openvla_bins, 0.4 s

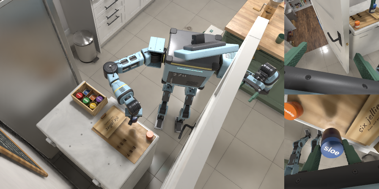R -58 153 1674, -3 37 93, -100 -2 -2, 49. L 627 2 1502, -67 73 15, -42 -54 73, 110. Base. Camera 2589, 2 -48 -88

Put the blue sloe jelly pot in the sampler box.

67 90 150 130 126 124 91 128 128 128 128 128 128 255 128 128 128
